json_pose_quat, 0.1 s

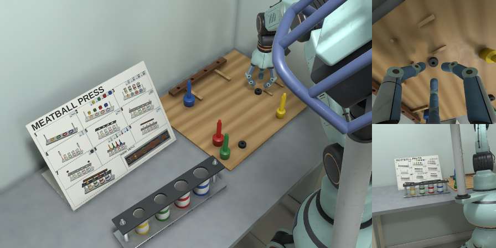R 396 -382 70, 0 1 -100, -37 93 1, 37, tips 0 -28 147, 22 13 146, -22 13 146. Base. Camera -61 787 1128, 39 -57 -73, -83 -56 0
{"arm": {"position": [0.396, -0.382, 0.070], "rotation": [0.000, -0.187, 0.982, 0.006], "gripper": 0.037, "thumb": [0.000, -0.028, 0.147], "index": [0.022, 0.013, 0.146], "middle": [-0.022, 0.013, 0.146]}, "base": [0.000, 0.000, 0.000]}

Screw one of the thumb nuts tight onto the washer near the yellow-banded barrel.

{"arm": {"position": [0.396, -0.383, 0.064], "rotation": [0.002, -0.187, 0.982, 0.002], "gripper": 0.040, "index": [0.024, 0.014, 0.147], "middle": [-0.025, 0.014, 0.147]}}
